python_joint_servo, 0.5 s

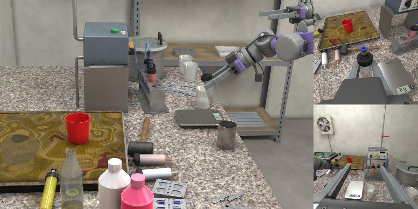R joints 32 -14 96 90 81 88, 415 -173 391, 65 75 -11, 75 -66 -9, 80. L joints -14 -17 104 -48 53 68, 422 204 210, 63 43 -65, 56 -83 0, 30. Torso joints 253. Camera -332 1458 755, 56 -73 -40, -78 -63 4
right.servo_j([0.562, -0.253, 1.669, 1.572, 1.415, 1.541])
right.gripper.move(0.080)
left.servo_j([-0.244, -0.296, 1.816, -0.836, 0.924, 1.184])
left.gripper.move(0.030)
torso.move(0.253)

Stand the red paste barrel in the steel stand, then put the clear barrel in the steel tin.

right.servo_j([0.562, -0.254, 1.669, 1.571, 1.414, 1.541])
left.servo_j([-0.228, -0.470, 1.782, -0.796, 0.932, 1.153])
left.gripper.move(0.020)
